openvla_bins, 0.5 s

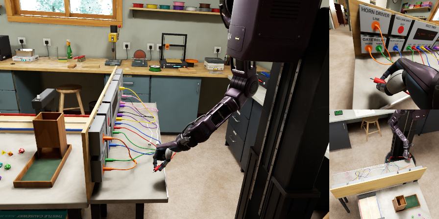R -24 211 886, -37 93 -4, -81 -30 51, 3, tips 14 28 104, 13 49 105, 6 37 55, -8 33 50, -18 33 45. Base. Camera 611, 6 -93 -38

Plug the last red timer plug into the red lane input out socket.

105 73 146 101 188 139 2 129 132 127 129 124 126 128 128 127 128 129 126 128 129 127 128 128 128
